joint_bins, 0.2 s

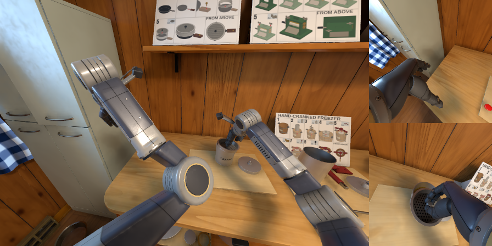R joints 24 77 -53 69 37 -88 55, 674 -177 964, 8 19 -98, 92 -39 -1, 5, tips 16 36 124, 25 55 125, 6 58 125, -10 42 56, -22 41 51. L joints -37 99 43 91 -82 -102 7, 518 255 1138, 24 -23 -95, -59 -80 4, 96, tips 15 12 123, 21 -106 124, 4 -106 125, -13 -107 122, -28 -104 102. Torso joints 472. Base. Camera 125 7 1362, 88 8 -46, 9 -100 0

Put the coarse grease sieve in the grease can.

116 135 132 89 131 150 106 0 128 128 128 128 128 128 128 128 128 128 128 128 128 128 128 128 128 128 128 128 128 128 255 128 128 128 128 128 128 128 128 128 128 128 128 128 128 128 128 128 128 128
